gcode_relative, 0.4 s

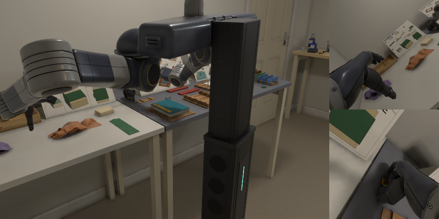R 730 -368 -4, 5 -1 -100, 97 -25 5, 20, tips 16 23 106, 17 71 107, 6 43 74, -10 40 66, -22 39 60. L 472 363 223, 47 -28 -84, -72 43 -55, 96, tips 15 12 123, 21 -106 124, 4 -106 125, -13 -107 122, -28 -104 102. Base. Camera -441 761 583, 57 -73 -38, -79 -61 -2

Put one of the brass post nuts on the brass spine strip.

T1 G91 G1 X0.2 Y0.0 Z1.0 A0.0 B0.0 C0.0 S12.6
T1 M100 (thumb) 1.0 5.6 -0.9
T1 M100 (index) 1.4 -5.0 0.0
